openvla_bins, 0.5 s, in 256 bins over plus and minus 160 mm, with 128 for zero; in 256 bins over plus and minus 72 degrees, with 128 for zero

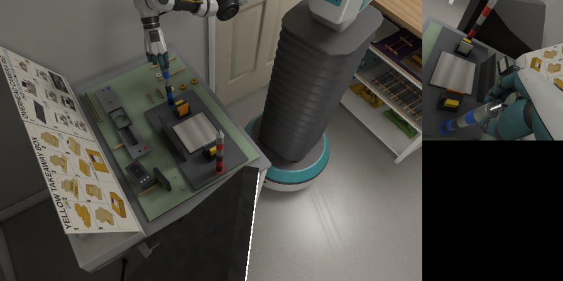R -182 -294 1213, 1 53 85, 24 82 -51, 21, tips 15 29 125, 24 65 126, 7 64 125, -10 40 66, -21 39 59. Base. Camera 1948, -1 -53 -85

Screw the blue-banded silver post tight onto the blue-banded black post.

128 127 129 130 172 200 8 129 136 126 127 122 126 128 123 126 128 128 124 128 128 124 128 128 128
